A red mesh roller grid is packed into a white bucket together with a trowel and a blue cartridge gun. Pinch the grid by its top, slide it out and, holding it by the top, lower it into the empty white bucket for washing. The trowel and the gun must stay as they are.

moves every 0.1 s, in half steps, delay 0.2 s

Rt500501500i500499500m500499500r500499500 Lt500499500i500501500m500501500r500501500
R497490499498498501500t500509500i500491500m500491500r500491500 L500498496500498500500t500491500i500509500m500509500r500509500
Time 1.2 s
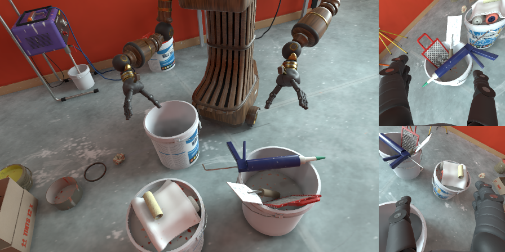C546 R429663442539560430430470436126t500425645i523574647m500574647r477574647e448631558 L575667435477556421425541551126t500576645i523426647m500426647r477426647e644591530

R494476496494494502500t500512500i500488500m500488500r500488500 L502498489498496501500t500488500i500512500m500512500r500512500
R489458493489490506500t500511499i500489499m500489499r500489499 L505498479497494503500t500489500i500511500m500511500r500511500
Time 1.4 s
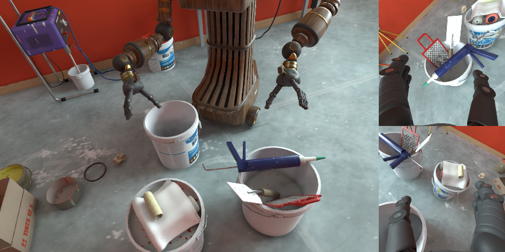C546 R429663442539560430430470436126t500425645i523573647m500573647r477573647e448631558 L575667435477556421425541551126t500575645i523426647m500426647r477426647e644591530

R486444492486484507500t500508499i500490499m500490499r500490499 L506498470497490503500t500491500i500511500m500511500r500511500
R486432490483480511500t500507500i500489500m500489500r500489500 L509498460497488503500t500493500i500511500m500511500r500511500
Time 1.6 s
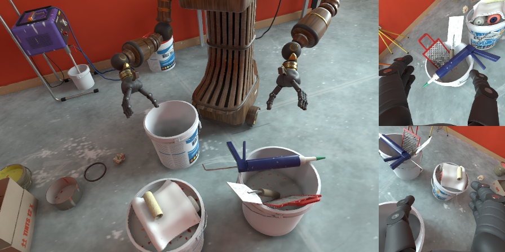C546 R428659441540558429432467434112t500434646i523563647m500563647r477563647e447630558 L576667433478555420423541549112t500566645i523436647m500436647r477436647e644592530

R486424490481480511500t500506500i500488500m500488500r500488500 L509496454496486506500t500494500i500511500m500511500r500511500
R485422495481480511500t500507500i500488500m500488500r500488500 L510494447494482507500t500494500i500511500m500511500r500511500
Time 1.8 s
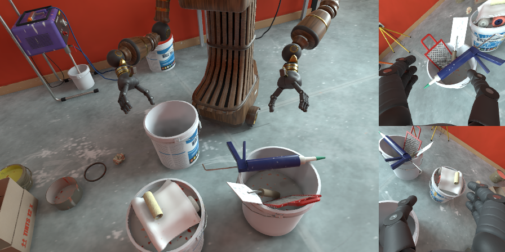C546 R427654441542556429436463433104t500438645i523559647m500559647r477559647e444630557 L576667430480555419422541547105t500563645i523440647m500440647r477440647e643593529

R489422498481478511500t500507500i500488500m500488500r500488500 L510494445494482507500t500493499i500511500m500511500r500511500
R491424499481478511500t500508499i500488500m500488500r500488500 L510494447496482508500t500492499i500511500m500511500r500511500
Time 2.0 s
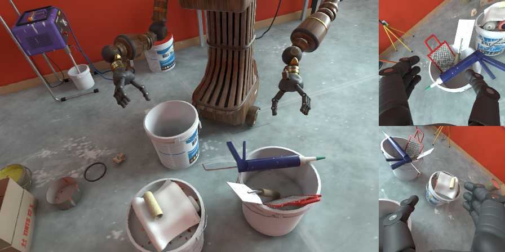C546 R425644439546552428445453431090t500442645i523550647m500550647r477550647e440628556 L578666424484552416417539540092t500558646i523449647m500449647r477449647e641596527

R492424501481478511500t500509499i500488500m500488500r500488500 L510494447496482508500t500491500i500511500m500511500r500511500
R493426505481478511500t500510500i500489500m500489500r500489500 L509492448495482508500t500490500i500512500m500512500r500512500
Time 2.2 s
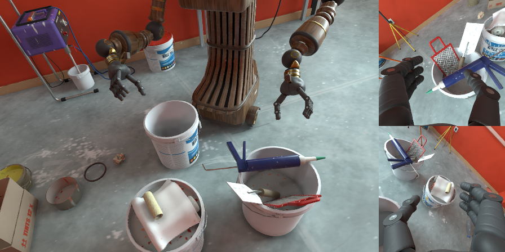C546 R424635439549549428453445430080t500445645i523543647m500543647r477543647e436627554 L579665418488550414414538534081t500555645i523456647m500456647r477456647e639600526

R494428507481480511500t500511500i500495500m500495500r500495500 L507490449495482510500t500490500i500505500m500505500r500505500
R495430508479480512500t500511500i500496500m500496500r500496500 L507490449495482510500t500490500i500505500m500505500r500505500
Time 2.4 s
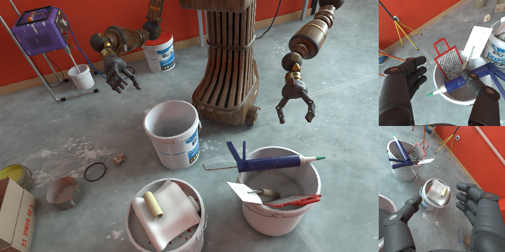C546 R423627439553546429462438431068t500450645i523536647m500536647r477536647e433625553 L580665412493549413411535527070t500550645i523462647m500462647r477462647e637603523

R498432511479478512500t500511500 L505490451497482510500t500491500i500503500m500503500r500503500
R500432513481478513500t500501500i500499500m500499500r500499500 L505490451497482510500t500493500i500501500m500501500r500501500
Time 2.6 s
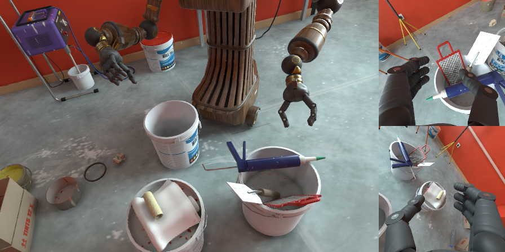C546 R423619440556543430470432433058t500456645i523532647m500532647r477532647e429623552 L581664406497547412408532521060t500544645i523466647m500466647r477466647e634606521

R501434515481480513500t500508499i500494499m500494499r500494499 L504490452497484510500t500492499i500506499m500506499r500506499
R501436519481480513500t500504500i500499500m500499500r500499500 L502488454496484512500t500496500i500501500m500501500r500501500
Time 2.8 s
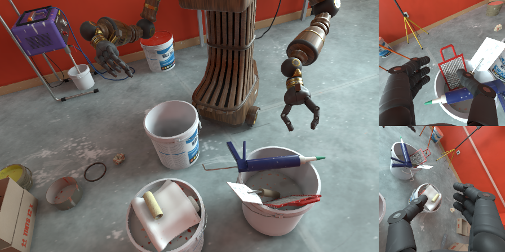C546 R423611442560541431479425437051t500462645i523531647m500531647r477531647e426622552 L582663400501546411405529514054t500539645i523468647m500468647r477468647e631609518

R501438521481480513500t500505500 L502488454496484512500t500495499i500503499m500503499r500503499
R503438520481478513500t500506499i500499500m500499500r500499500 L502488454498484511500t500486497i500506499m500506499r500506499
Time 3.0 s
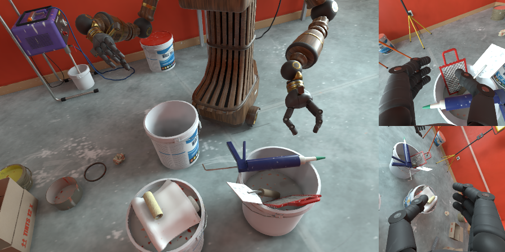C546 R423604443563540433488420441047t500464645i523529646m500529646r477529646e422620550 L582662395505545411403525507048t500536645i523470647m500470647r477470647e628611515

R504440522481478513500t500502500i500501500m500501500r500501500 L501488455498484511500t500498500i500499500m500499500r500499500
R505442524481480513500 L499486456498484511500
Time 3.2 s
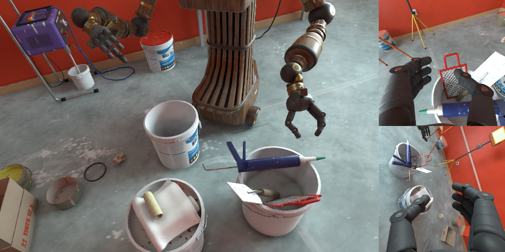C546 R423599445565539435494417445046t500466645i523529646m500529646r477529646e419618550 L582661391507544411402521503046t500534645i523471647m500471647r477471647e625614512

R506444528481480513500 L497484456499484513500
R506446528481478513500i500501500m500501500r500501500 L495484457499486513500
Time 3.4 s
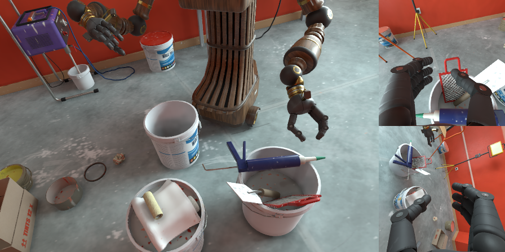C546 R424591448569538438505412453043t500468644i523529646m500529646r477529646e416615549 L582659385512544411401516495038t500529644i523472646m500472646r477472646e621616509

R504448528481478513500 L494486460499486513500
R506450528481480513500 L493486464498488511500
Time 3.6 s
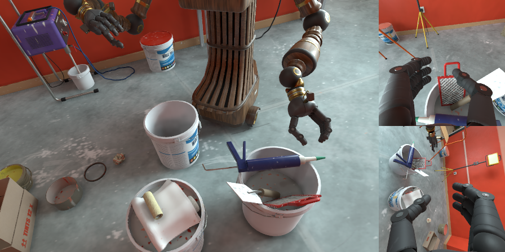C546 R424586451571537440511410458044t500468645i523530646m500530646r477530646e413613549 L582658381514544411401512490043t500531645i523470646m500470646r477470646e618618505

R507456530483482513500 L495488470499490509500
R505464526487484511500 L496490478499492509500
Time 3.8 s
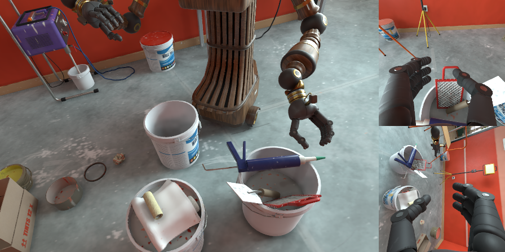C546 R425579455575537444521408468045t500468645i523530646m500530646r477530646e410611548 L581656375517544412401506484044t500532645i523470647m500470647r477470647e614619502

R504474518490488508500 L496492484500494506500
R502486510 L497496491
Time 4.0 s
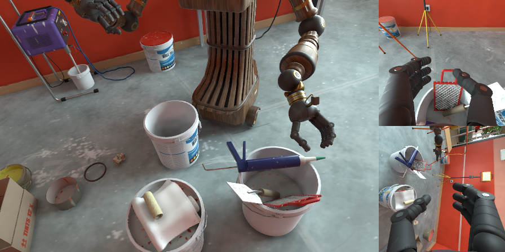C546 R426574458576537447528407475045t500468645i523530646m500530646r477530646e408609548 L581655372519545412402502480044t500532645i523470647m500470647r477470647e612620499

R500494504498498501500
R501498502
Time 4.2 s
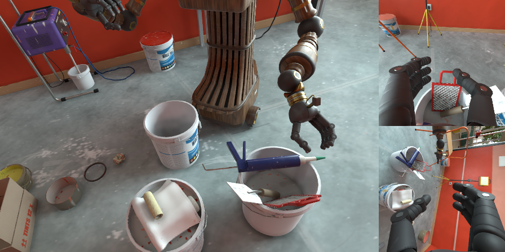C546 R426572459577538449531407478045t500468645i523530646m500530646r477530646e407607548 L581654371519545413402500479044t500532645i523470647m500470647r477470647e610620497

hold
hold
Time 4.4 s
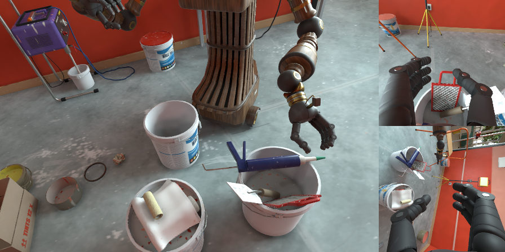C546 R426572460577537449531407480045t500468645i523530646m500530646r477530646e406607548 L580654371519545413402500479044t500532645i523470647m500470647r477470647e610620497

R500504500 L500502500
R500512500e501512497 L500510500e500512500
R500524500e499526498 L500524500e502526499
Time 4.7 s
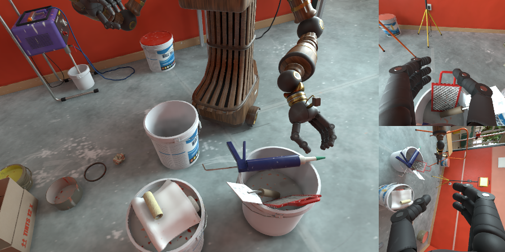C546 R426572460577537449531407480045t500468645i523530646m500530646r477530646e406607548 L580654371519545413402501479044t500532645i523470647m500470647r477470647e610620497

R500534500e499536498 L502536499e502538499
R500544500e500542500 L502544499e498542501
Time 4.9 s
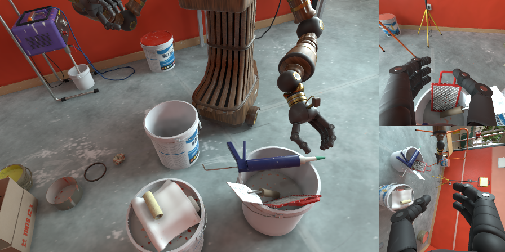C546 R426572460577537449531407479045t500468645i523530646m500530646r477530646e406608548 L580655371519545413402501479044t500532645i523470647m500470647r477470647e609621497

R500552500e503546503 L500552500e494546502
R500550500e503546503 L498550501e494544502
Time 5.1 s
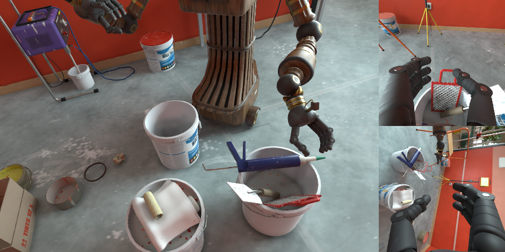C546 R426576460577537449531407479045t500468645i523530646m500530646r477530646e406612548 L580658371519545413402501479044t500532645i523470647m500470647r477470647e610625497

R500540500e500540500 L500540500e500540500
R501536502e499538498 L500536500e502538499
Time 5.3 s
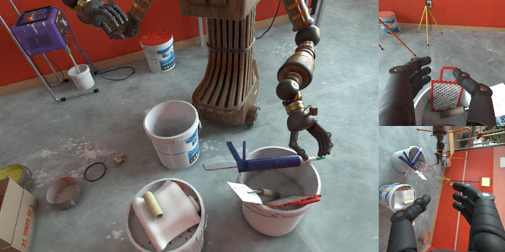C546 R426581460577537449531407479045t500468645i523530646m500530646r477530646e407617549 L581664371519545413402501479044t500532645i523470647m500470647r477470647e609631497

R501538502e499540498 L501538502e500540500
R500540500e500540500 L501540502e500542500
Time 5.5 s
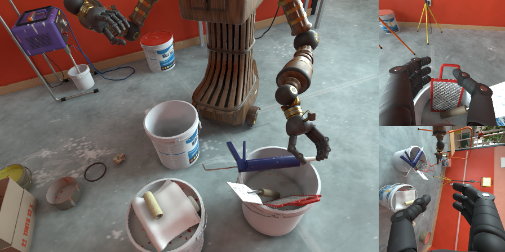C546 R426588460577537449531407480045t500468645i523530646m500530646r477530646e407622549 L580670371519545413402501479044t500532645i523470647m500470647r477470647e609635497

R500542500e500540500 L500540500e500540500
R500540500e500540500 L500540500e500540500
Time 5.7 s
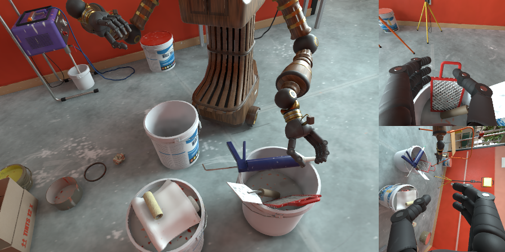C546 R426591460577537449531407480045t500468645i523530646m500530646r477530646e407627549 L580673371519545413402501479044t500532645i523470647m500470647r477470647e609640497

R500538500e499540498 L500538500e500540500
R500536500e499540498 L500536500e500540500
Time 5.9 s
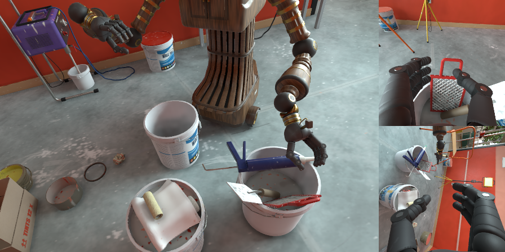C546 R426597460577537449531407480045t500468645i523530646m500530646r477530646e407631549 L581679371519545413402501479044t500532645i523470647m500470647r477470647e609644497

R501538502e499540498 L500536500e500540500
R501540502e500540500 L500540500e500542500
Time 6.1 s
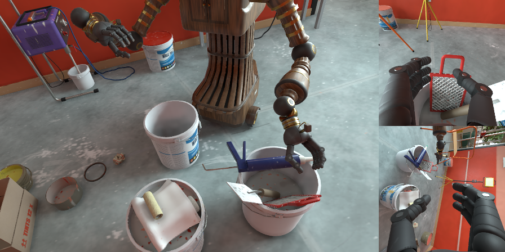C546 R426601460577537449531407480045t500468645i523530646m500530646r477530646e407636549 L581684371519545413402501479044t500532645i523470647m500470647r477470647e609649497

R501540502e499540498 L500540500e500542500
R500536500e499538496 L500536500e502540499
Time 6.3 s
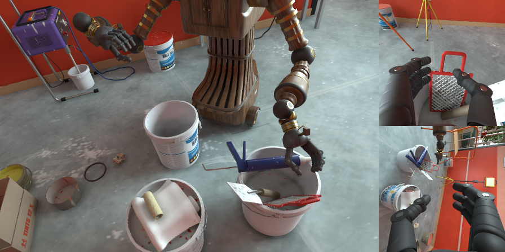C546 R426604460577537449531407479045t500468645i523530646m500530646r477530646e407640549 L580687371519545413402501479044t500532645i523470647m500470647r477470647e609653497

R500528500e497534492 L500528500e506538498
R502516499e499524492 L503516501e506524500
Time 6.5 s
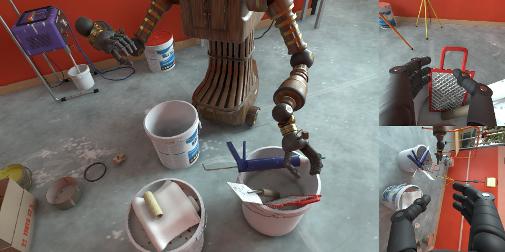C546 R426610460577537449531407479045t500468645i523530646m500530646r477530646e407645549 L580692371519545413402501479044t500532645i523470647m500470647r477470647e609658497

L503506501
R500500500
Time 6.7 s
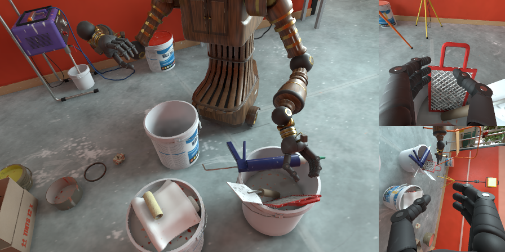C546 R426613460577537449531407479045t500468645i523530646m500530646r477530646e406649549 L580695370519545413402501479044t500532645i523470647m500470647r477470647e609662497

hold
hold
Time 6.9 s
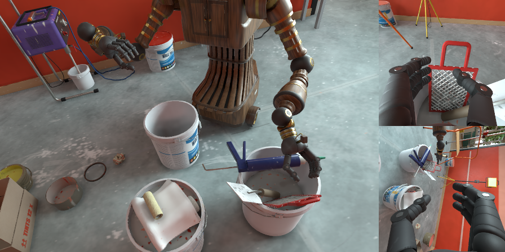C546 R426614460577537449531407480045t500468645i523530646m500530646r477530646e406650548 L581696371519545413402501479044t500532645i523470647m500470647r477470647e610663497

hold
L502502482499500503500t500495500i500505500m500505500r500505500
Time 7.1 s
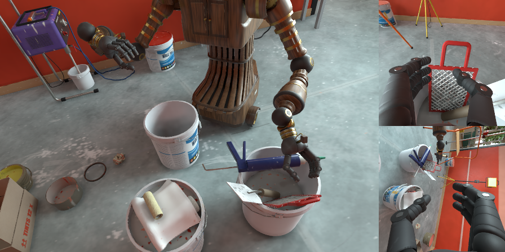C546 R426614460577537449531407480045t500468645i523530646m500530646r477530646e406650548 L581696371519545413402501479044t500532645i523470647m500470647r477470647e610663497

L503506463
L507514450496500501500t500495500i500505500m500505500r500505500
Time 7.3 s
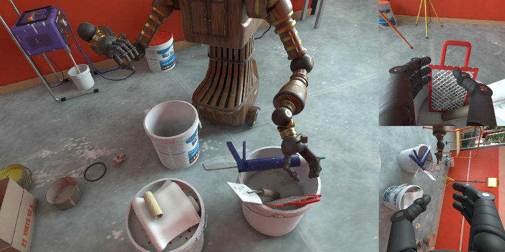C546 R426614460577537449531407480045t500468645i523530646m500530646r477530646e406650548 L581697371519545413402501479044t500532645i523470647m500470647r477470647e610663497

L510518445t500495500i500505500m500505500r500505500
L511518449t500495500i500505500m500505500r500505500
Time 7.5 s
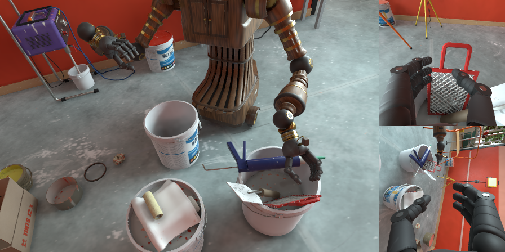C546 R426614460577537449531407479045t500468645i523530646m500530646r477530646e406650548 L581697367519545413402499479038t500529645i523473647m500473647r477473647e608663494

L508518457t500499500i500501500m500501500r500501500
L507516466t500493498i500503499m500503499r500503499
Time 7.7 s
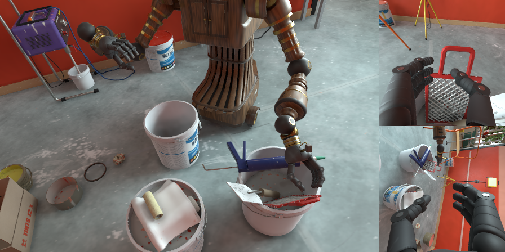C546 R426614460577537449531407479045t500468645i523530646m500530646r477530646e406650548 L582699360519544412402499478033t500527645i523476646m500476646r477476646e605663490

L506512475t500497500i500503500m500503500r500503500
L503506486t500496500i500504500m500504500r500504500
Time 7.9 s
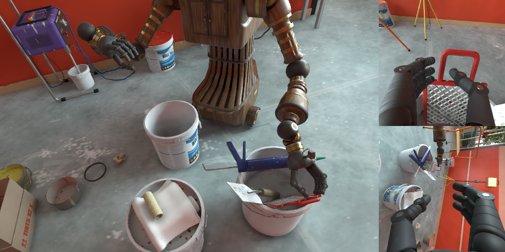C546 R426614460577537449531407479045t500468645i523530646m500530646r477530646e406650548 L583701355519543412402499479029t500524645i523478646m500478646r477478646e602663486

L502498495t500497501i500504501m500504501r500504501
L502496499t500496500i500504500m500504500r500504500
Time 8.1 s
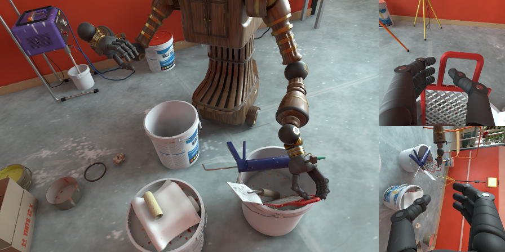C546 R426614460577537449531407479045t500468645i523530646m500530646r477530646e406650548 L584703352519544412402499478025t500522644i523479646m500479646r477479646e600663484

Lt500496500i500505500m500505500r500505500
L500496500498500501500t500495500i500505500m500505500r500505500
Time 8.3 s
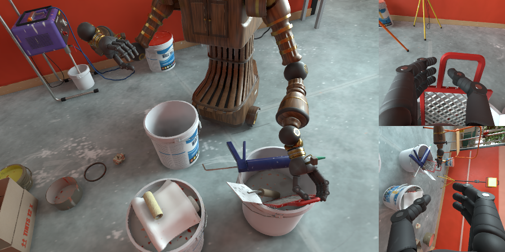C546 R426614460577537449531407479045t500468645i523530646m500530646r477530646e406650548 L584703352519544412402499479022t500521645i523481646m500481646r477481646e599663483

L500494500496500500500i500505500m500505500r500505500
L501494502t500496500i500505500m500505500r500505500
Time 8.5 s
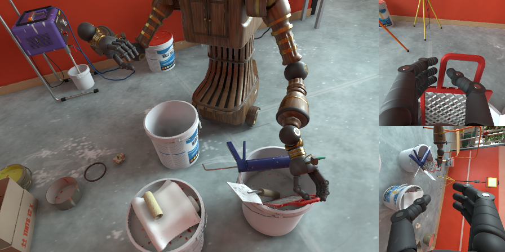C546 R426614460577537449531407479045t500468645i523530646m500530646r477530646e406650548 L584703352519544412402499479017t500518645i523484647m500484647r477484647e599663483

L499496503497500499500t500501500i500505500m500505500r500501500
L501494502496500500500t500501500i500505500m500501500
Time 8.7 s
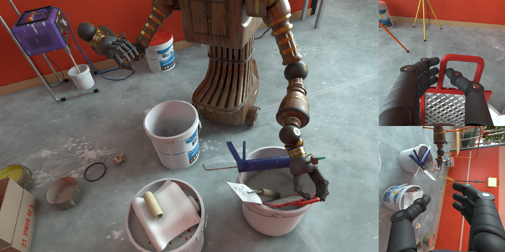C546 R426614460577537449531407479045t500468645i523530646m500530646r477530646e406650548 L584702352519542411402499479012t500516645i523487647m500487647r477486647e600663483

L501492502496500500500i500506500
L499490503496500500500t500494498i500503499m500504499r500504499
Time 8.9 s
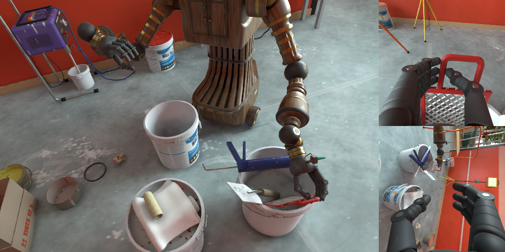C546 R426614460577537449531407479045t500468645i523530646m500530646r477530646e406650548 L584702352519542411402499479010t500516645i523489647m500488647r477487647e600663484

L499488503493500498500t500482492i500507496m500510496r500510496
L500482504493500498500t500472485i500512493m500515493r500515493
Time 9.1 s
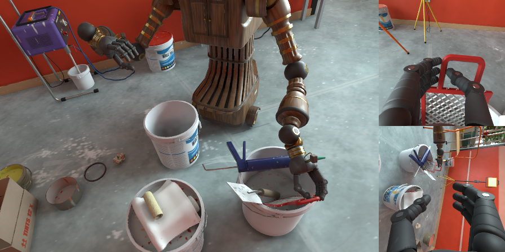C546 R426614460577537449531407479045t500468645i523530646m500530646r477530646e406650548 L584701352519540410402499479011t500518645i523491647m500489647r477487647e600663484

L498476507493500498500t500470482i500515492m500516492r500516492
L500472504t500471484r500516493
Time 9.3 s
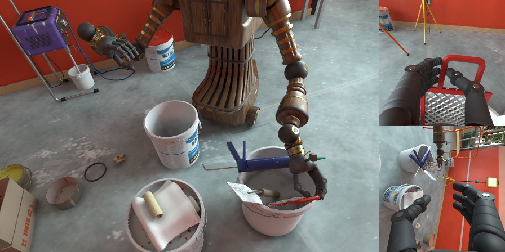C546 R426614460577537449531407479045t500468645i523530646m500530646r477530646e406650548 L584700352519538410402499479009t500517645i523492647m500490647r477488647e600663485

L502466499496500500500m500516493
L504448492496500500500
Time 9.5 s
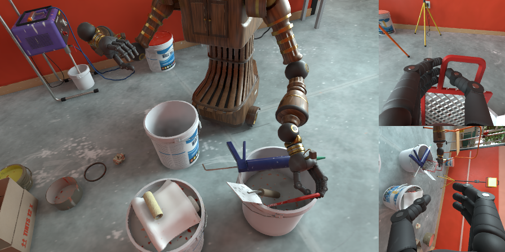C546 R426614460577537449531407479045t500468645i523530646m500530646r477530646e406650548 L584697353519535408402499479006t500515644i523492646m500491646r477489646e601663486

L507430489496500500500
L507410491493500498500
